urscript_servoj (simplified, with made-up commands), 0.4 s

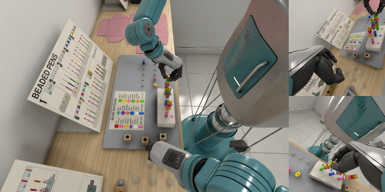R joints 92 9 -103 80 125 -85 -106, 362 -15 175, 1 -1 -100, -99 15 -1, 7, tips 15 36 124, 24 57 125, 6 58 125. L joints 84 88 -90 130 73 -45 16, 393 311 212, 0 -1 -100, -86 51 0, 13, tips 17 -27 106, 17 -66 107, 6 -44 74. Torso joints 360. Base. Camera 438 398 660, 2 -55 -84, -100 -3 -1
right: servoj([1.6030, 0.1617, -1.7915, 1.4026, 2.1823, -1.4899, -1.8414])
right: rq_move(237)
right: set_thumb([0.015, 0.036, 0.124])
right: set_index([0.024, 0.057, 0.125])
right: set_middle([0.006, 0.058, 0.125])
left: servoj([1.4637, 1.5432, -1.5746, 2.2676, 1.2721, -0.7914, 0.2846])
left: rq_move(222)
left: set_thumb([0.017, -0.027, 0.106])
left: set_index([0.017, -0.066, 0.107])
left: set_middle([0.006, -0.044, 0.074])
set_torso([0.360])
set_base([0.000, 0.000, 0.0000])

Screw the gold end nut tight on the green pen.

right: servoj([1.6741, 0.4532, -1.8793, 1.7760, 2.0982, -0.8710, -1.0624])
right: rq_move(255)
right: set_thumb([0.016, 0.047, 0.121])
right: set_index([0.023, 0.053, 0.124])
right: set_middle([0.006, 0.053, 0.123])
left: servoj([1.4658, 1.5447, -1.5728, 2.2686, 1.2752, -0.7942, 0.2831])
left: rq_move(220)
left: set_thumb([0.017, -0.028, 0.106])
left: set_middle([0.006, -0.044, 0.073])
set_torso([0.359])
